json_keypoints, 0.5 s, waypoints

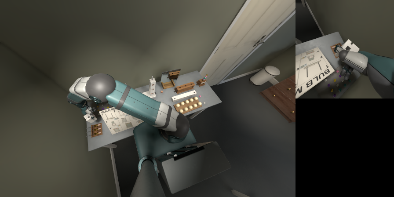R 409 464 288, 27 -47 -84, -22 82 -53, 0, tips 81 71 74, 20 42 113, 5 40 110. Base. Head -18 62. Camera 1 154 1028, 45 -14 -88, -31 -95 0
{"arm": {"points": [376.4, 520.1, 388.4, 411.3, 455.4, 293.0, 406.8, 471.8, 282.3], "thumb": [81.1, 71.4, 74.1], "index": [20.2, 41.7, 112.8], "middle": [5.1, 39.6, 109.7]}, "base": [0.0, 0.0, 0.000], "head": [-0.312, 1.082]}

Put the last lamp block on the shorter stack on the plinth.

{"arm": {"points": [412.5, 499.0, 411.0, 417.0, 427.6, 314.1, 418.5, 445.0, 303.5], "thumb": [55.1, 84.4, 71.8], "index": [20.0, 40.1, 112.3], "middle": [5.0, 39.5, 109.7]}}
